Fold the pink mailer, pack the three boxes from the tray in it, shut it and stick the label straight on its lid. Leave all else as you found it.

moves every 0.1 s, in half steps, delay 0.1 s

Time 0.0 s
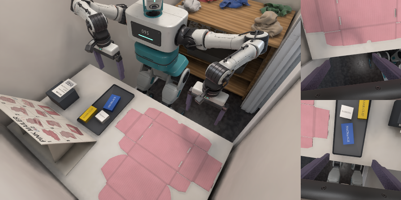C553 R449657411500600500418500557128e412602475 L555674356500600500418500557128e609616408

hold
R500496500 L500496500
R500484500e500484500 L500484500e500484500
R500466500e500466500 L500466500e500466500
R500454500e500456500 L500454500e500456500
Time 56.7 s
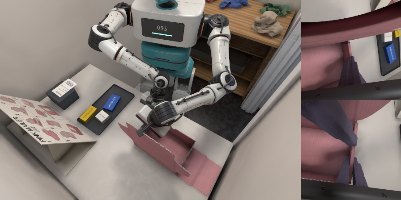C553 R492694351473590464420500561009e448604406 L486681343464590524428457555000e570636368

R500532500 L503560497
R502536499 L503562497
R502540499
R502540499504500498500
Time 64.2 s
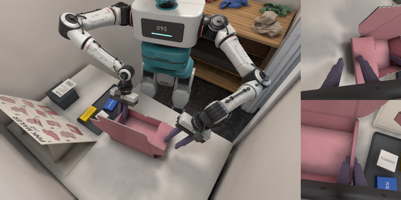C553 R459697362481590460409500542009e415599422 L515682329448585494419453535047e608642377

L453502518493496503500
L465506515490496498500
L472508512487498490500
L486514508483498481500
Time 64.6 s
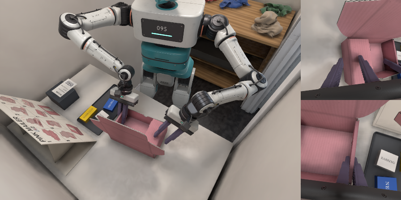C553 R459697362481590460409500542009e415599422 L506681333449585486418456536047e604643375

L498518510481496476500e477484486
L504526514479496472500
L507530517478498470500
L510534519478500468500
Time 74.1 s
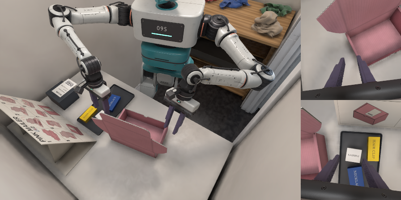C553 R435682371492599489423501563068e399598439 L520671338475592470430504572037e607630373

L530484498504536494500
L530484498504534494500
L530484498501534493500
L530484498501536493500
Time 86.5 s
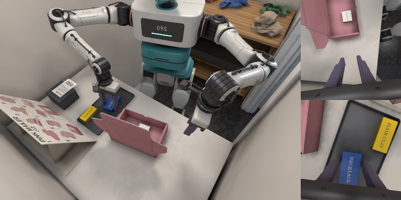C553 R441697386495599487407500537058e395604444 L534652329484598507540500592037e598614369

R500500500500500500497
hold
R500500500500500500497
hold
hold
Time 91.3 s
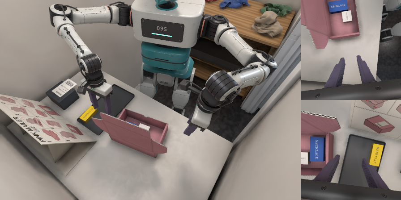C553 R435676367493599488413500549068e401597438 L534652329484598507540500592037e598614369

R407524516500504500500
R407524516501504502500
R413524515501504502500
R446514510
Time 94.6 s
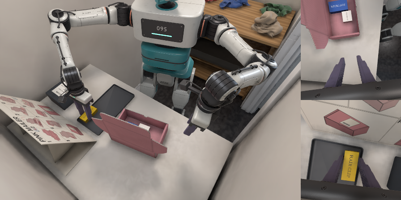C553 R412695371493599488415500552043e393606447 L534652329484598507540500592037e598614369

R500500500500500500497
hold
hold
hold
R500470500
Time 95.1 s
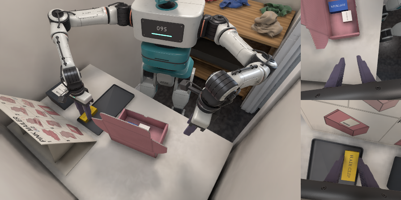C553 R412695371493599488415500552041e393606447 L534652329484598507540500592037e598614369

R502438499
R512416497500498500500
R524414496
R555438492500496500500e520462481
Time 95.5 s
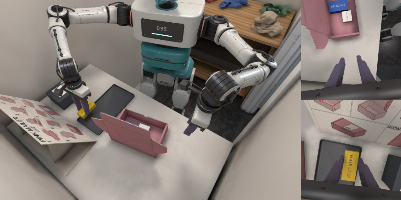C553 R415678370493599488414500552041e394601448 L534652329484598507540500592037e598614369

R585468485500496500500
R600484484501496502500
R601490483502496499500
R598492480502496499500
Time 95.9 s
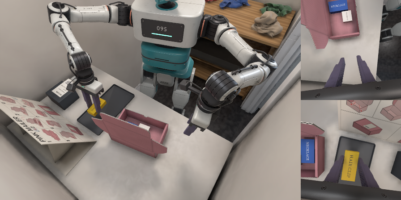C553 R435673367493599488413500549041e401596438 L534652329484598507540500592037e598614369

R597492474500496500500e552484443
R595494462499496498500e559490440
R590498451499496498500e565496439
R585502444499496498500
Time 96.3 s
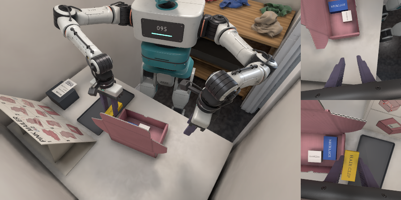C553 R456672359493599488411500546041e414594425 L534652329484598507540500592037e598614369

R583504440498496501500
R581504441498496501500
R583502439499496498500
R581502439499496498500e592518456
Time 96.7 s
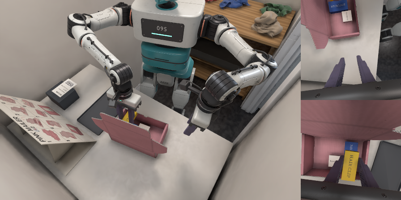C553 R474673345494599488410500544041e432597412 L534652329484598507540500592037e598614369

R581504439498496501500e602518463
R582504437498496501500e609528471
R575502442497496499500e611536474
R546502465e570520490
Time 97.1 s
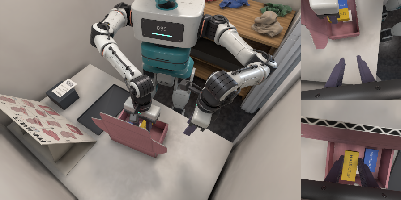C553 R492673333495599488409500541041e457604405 L534652329484598507540500592037e598614369

Re523502497
hold
R497498499
R499506498498498501500
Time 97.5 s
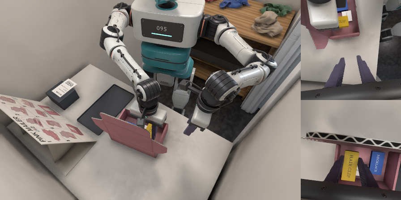C553 R494674331495599487409500541041e460604404 L533652329484598507540500592037e598614369

R499536498
R498568501
R497580499
R499576498
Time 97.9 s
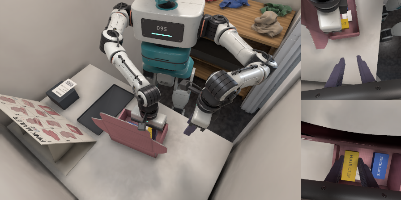C553 R494686331494599487408500540041e459610404 L534652329484598507540500592037e598614369

R500558500
R501534502500498500510
R500514500
R500504500
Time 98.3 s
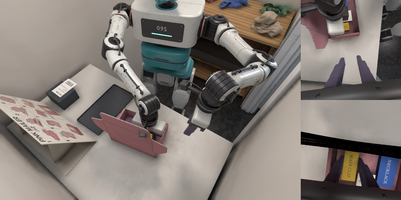C553 R494695331494599487408500539041e459615403 L534652329484598507540500592037e598614369

hold
hold
hold
hold
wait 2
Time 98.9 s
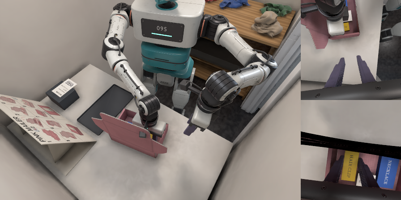C553 R494695331494599487408500539051e459615403 L534652329484598507540500592037e598614369

hold
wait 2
R500452500
R496408502500498500497e492444506
R480408513497488499500
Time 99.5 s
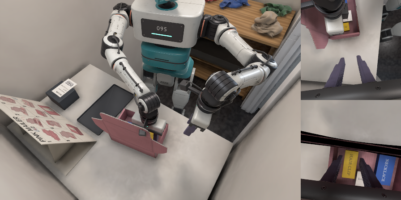C553 R494685331495599487408500539051e458609404 L534652329484598507540500592037e598614369

R460432528497476499500
R446450536497468497497
R441460540497464497500
R438464544497462499497
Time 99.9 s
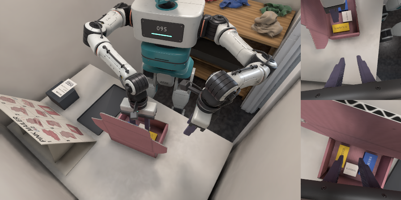C553 R483672338499598482402502517045e438599410 L534652329484598507540500592037e598614369

R440466543497462499500e414478543
R440466543497462497497e417478551
R438466544497462497500
R438466544497464499497
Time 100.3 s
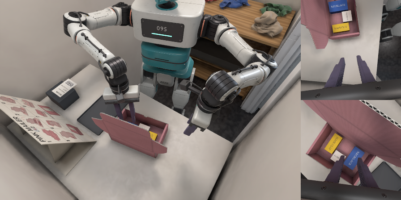C553 R469664348506598479401504488039e419595421 L534652329484598507540500592037e598614369

R440466543496464500500 L494496502498500501524
R440466543496462500500 L468476512495500504500e496474502
R438464544497462499500 L438454522490500507500e487462501
R439464546497462499500 L423444529489502509500e475468498
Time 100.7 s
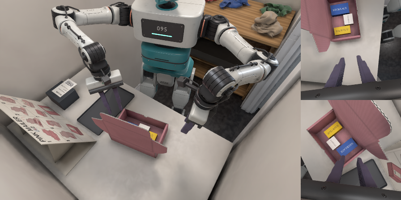C553 R456657358513597479408504460036e404596434 L527647331481598503540505592053e596609369

R440466543497462497500 L421444529489502509500
R444470533497462497500 L425444528489500509500
R449470518497462499500 L423442529489500509500
R459474491497462499500 L423444522489500509500
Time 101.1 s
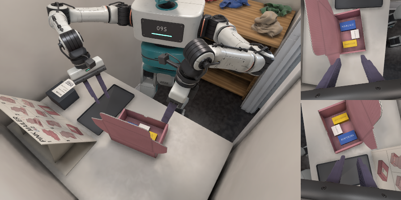C553 R444649365521596480424503436036e396598444 L510634338475597495540515590061e588603368

R470478465497462497500e513498479 L421448510488502512500
R479482441497462497500 L424462476486502513500
R484484426497464497500 L433476446485500511500
R487488425498466496500 L448490429487500510500
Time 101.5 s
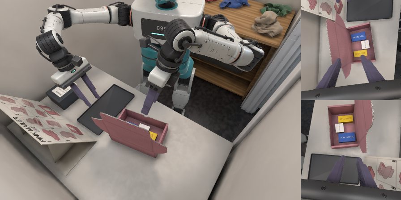C553 R438645354529595485445504416036e403598435 L493625334467593485539528588061e576599369

R488486431498468496500 L460500421489500509500e464494502
R492490451497476499500 L477504440492500506500
L491500473
R498500496
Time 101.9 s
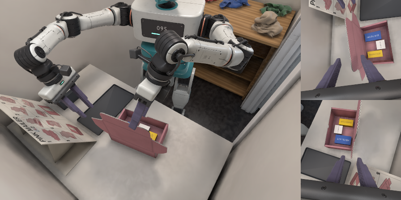C553 R437643343533594490461504408036e414598423 L487625322463591480538534586061e570598369

hold
L502502499
R507514497 L502520499
R515538496 L501548502
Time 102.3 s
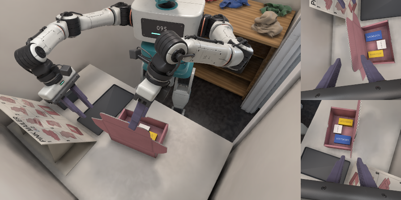C553 R437644343532594490460504408036e413599423 L487627322463591480537534586061e571599369

R519550494 L502564504
R517550493 L504566505501500502495
R517546495 L505546507
R515546496e496516502
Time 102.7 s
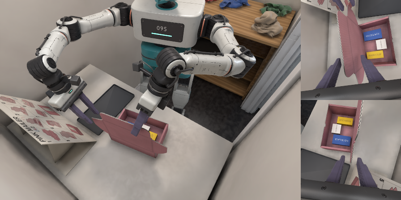C553 R441655342532594490460504408036e412604423 L488640323462590480537534586061e576607367

R511534495 L501502502
R504514498
L500500500500502500495
R500500500498500501495
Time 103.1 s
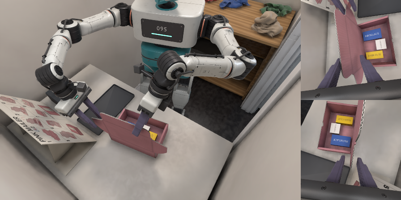C553 R442659341532594490460504408036e412606423 L488640323462590480538534586051e576607367

R500500500 L500500500500500500495
hold
L500500500500500500495
R500500500500500500495
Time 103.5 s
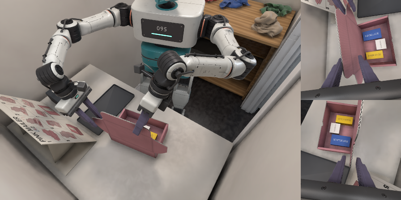C553 R442659341532594489460503408031e412606423 L488640323462590480538534586041e576607367

L500500500500500500495
R500500500502500499495
L500500500500500500495
R500500500500500500495
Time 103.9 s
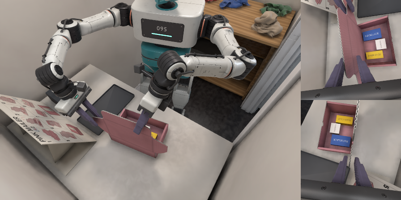C553 R442659341532594490460504408021e412606423 L488640323462590480538534586031e576607367

L500500500500500500495
R500500500500500500495
L500500500500500500495
R500500500500500500497
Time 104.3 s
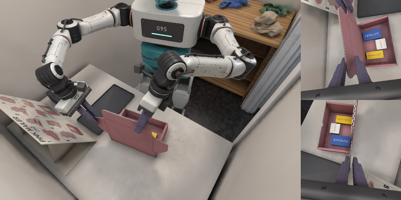C553 R442659341532594489460503408011e412606423 L488640323462590480538534586021e576607367

L500500500500500500495
R500500500500500500497
L500502500499500498495
hold
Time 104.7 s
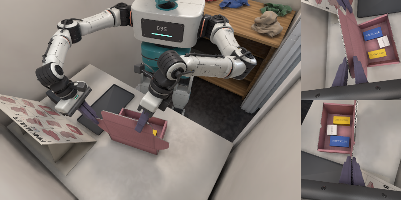C553 R443659341532594489460503408002e412606423 L488640323463591480538534586012e576607367

L500500500500500500497
hold
L500500500498500501497
hold
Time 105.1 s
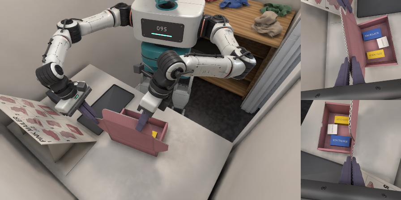C553 R442659341532594489460503408002e412606423 L488640324463591481538534586003e576607367

L499498498498500501497
R501500502500500500500 L501500502491500504500
R502500504498500501500 L502502506476500510500e555510501
R502500506498500501500 L506502508467500514505
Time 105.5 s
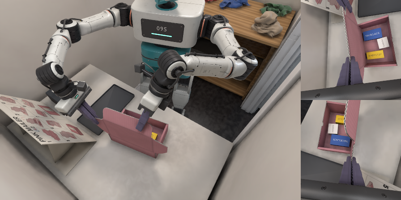C553 R442659341532594487460501408002e411605424 L488640324460587473536542583002e581608367

R504500505498500501500 L507502510465500515500
R502500504498500501500 L505504511467500514500
R500500504498500501500 L504504509467500514500
R501500506496500502500 L504506509467500514500
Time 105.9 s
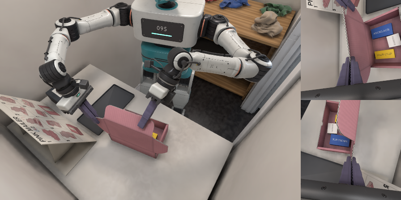C553 R443659342530594485460498408002e409605426 L489641326450573452530566569003e595614368

R502500506 L505506511467500514500
R502500504498500501500 L506506508467498514500
R502500504498500501500 L505508507467500514500
R502500504496500502500 L503508507467500514500
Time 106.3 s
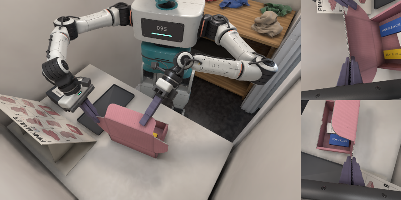C553 R443659343529594482460495409002e407605428 L490642329443552436521584549003e603621371

R502500504 L503508507467500514500
R502500504498500501500 L502508506469500513500
R502500504496500502500 L504508505469500513500e514544513
R502500504 L504508505469500513500e513544514
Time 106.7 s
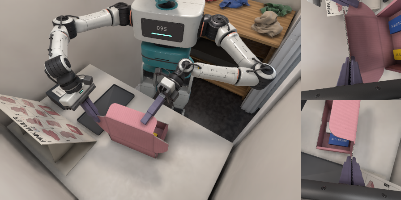C553 R443659344528594479460491409002e405605430 L491644331439527426511596526003e607631374

R502500504498500501500 L504508505467498514500
R502500504496500502500 L503508503467498514500
R502500504 L503508503469498513500
R502500504496500500500 L503508503469498513500
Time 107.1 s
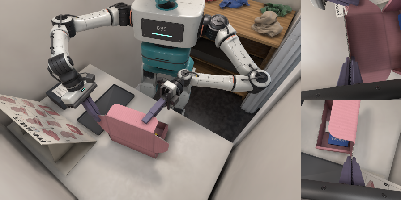C553 R444659344526593476460488409002e403605431 L492646332437501422500600501003e609644378

R502500504 L503508503467498514534
R502500504498498501500 L501504502485498506500
L500496500512498493500
L502492499529498486500
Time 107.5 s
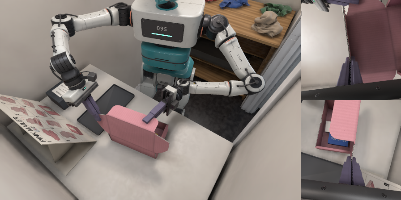C553 R444659345526593474461486409002e402605433 L492646333437491423496600492015e610648380

L503492503535498485500
L504490509535498485500e496438476
L506488513535500485500e493436479
L508486518535500485500
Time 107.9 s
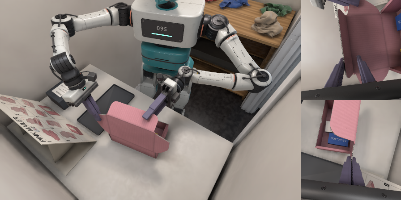C553 R444659345526593475461486409002e402605433 L493644334438518423507598517037e609636375

L513478529533500486500
L516470537533500486500
L521462539535500485500
L526470519537502484500
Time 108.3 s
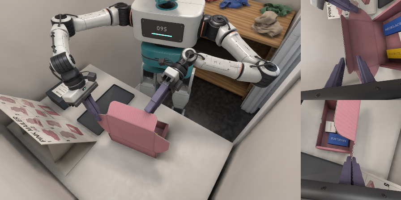C553 R444659345526593475461486409002e402605433 L497637341442543431517589541037e608623373

L529490487538502486500
L535502465536502487500
L538506457536502487500
R500500500 L538506456535502490500
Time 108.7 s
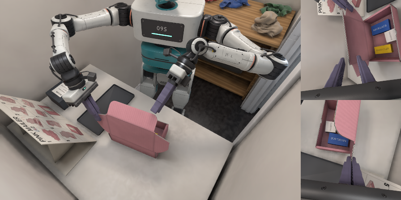C553 R444659345526593475461486409002e402605433 L504636336447566447527573563037e611616374

L538506456535502490500
L537504458537502489500
L535506461536502487500
L531512461534502488500
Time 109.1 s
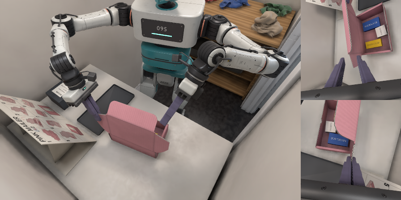C553 R444659345526593475461486409002e402605433 L512637326452582469534550580037e608613373

L522522460534502488500
L512534462534502488500
L503544466534500488500
L496552471528500490500
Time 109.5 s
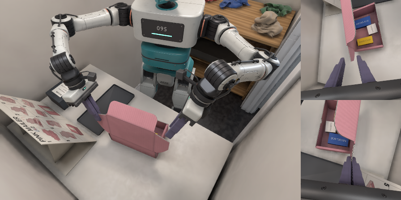C553 R444659345526593475461486409002e402605433 L515644318460591493539524589037e595612369

L490558481518500492500e450508491
L483562490509498496500e468514492
L479562496e487522495
L484544498
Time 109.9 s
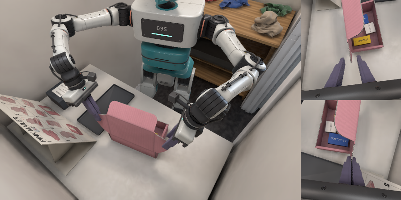C553 R444659345526593475461486409002e402605433 L511657316463593502540514591037e587615367

L493518499
hold
L500500500500500500495
hold
hold
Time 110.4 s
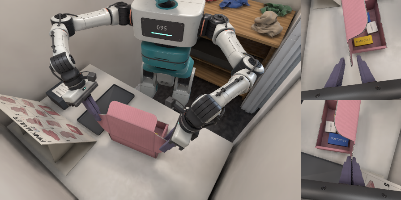C553 R444659345526593475461486409002e402605433 L511660316463593502540514591037e586616367

L500500500500500500495
hold
L500500500500500500495
hold
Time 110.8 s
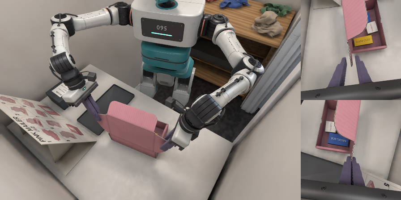C553 R444659345526593475461486409002e402605433 L511660316463593502540514591022e586616367

L500500500500500500495
hold
L500500500500500500495
hold
